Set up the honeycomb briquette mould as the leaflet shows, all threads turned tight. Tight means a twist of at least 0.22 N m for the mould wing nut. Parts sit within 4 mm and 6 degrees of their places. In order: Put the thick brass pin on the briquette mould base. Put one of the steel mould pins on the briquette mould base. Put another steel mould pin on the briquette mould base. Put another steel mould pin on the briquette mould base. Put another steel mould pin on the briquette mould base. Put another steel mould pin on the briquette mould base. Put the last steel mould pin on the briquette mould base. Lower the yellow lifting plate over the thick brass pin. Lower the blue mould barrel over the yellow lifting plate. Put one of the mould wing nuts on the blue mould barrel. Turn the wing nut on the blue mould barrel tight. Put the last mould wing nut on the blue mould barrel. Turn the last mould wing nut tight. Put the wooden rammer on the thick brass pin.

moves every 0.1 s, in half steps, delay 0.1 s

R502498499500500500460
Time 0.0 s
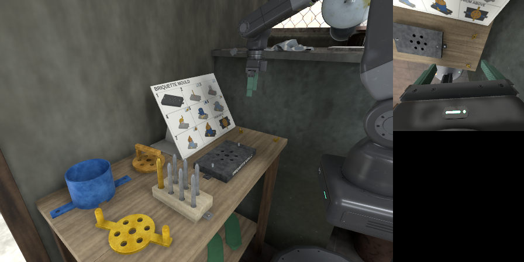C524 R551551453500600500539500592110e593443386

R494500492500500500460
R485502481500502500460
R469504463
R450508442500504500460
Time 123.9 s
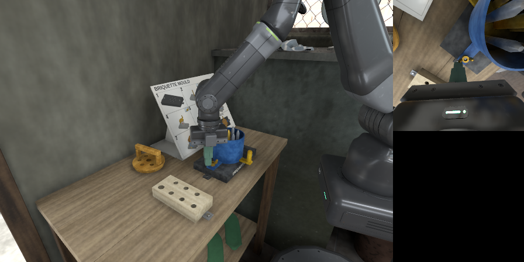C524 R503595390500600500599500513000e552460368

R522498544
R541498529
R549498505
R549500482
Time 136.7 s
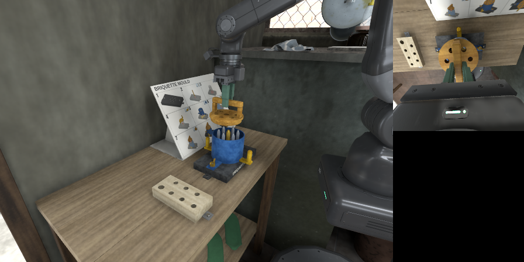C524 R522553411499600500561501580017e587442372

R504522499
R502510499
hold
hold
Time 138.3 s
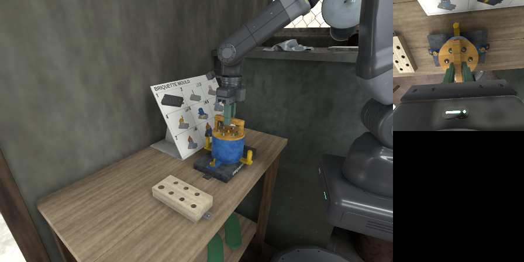C524 R523568411500600500561500579017e579446375

hold
hold
R502502499501500502511
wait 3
R500496500
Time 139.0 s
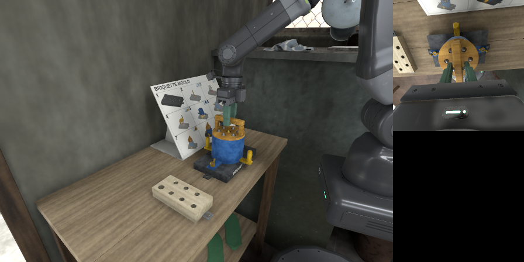C524 R523569411500600500561500579028e579446375

R500482500
R503464500
R508438497
R514418492
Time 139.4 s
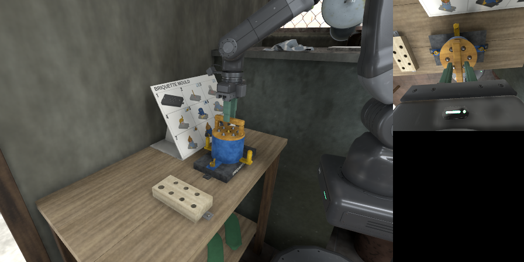C524 R524563411500600500561500579028e582445374

R535422480
R556436471500500500532
R559454469
R550470474
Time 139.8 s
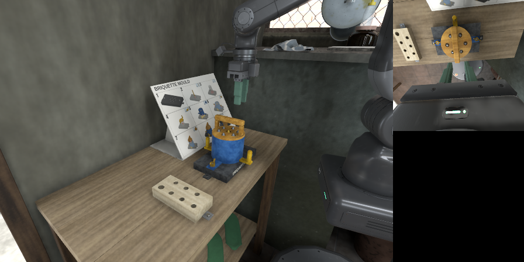C524 R532547407499600500561500579028e598440368

R534482481
R520488490
R509494495
hold
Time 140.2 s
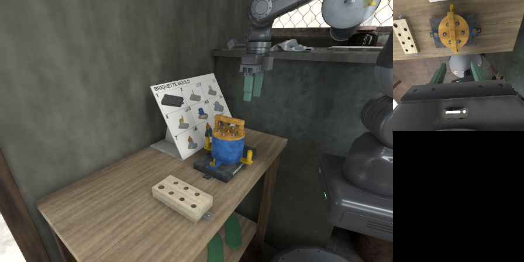C524 R539544403499600500561500579060e609438364

R500500500
hold
hold
hold
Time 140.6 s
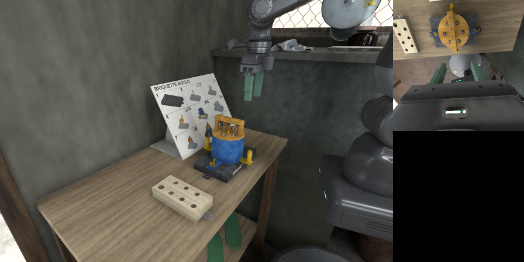C524 R539544403500600500561500579060e609438364

hold
hold
R500500500
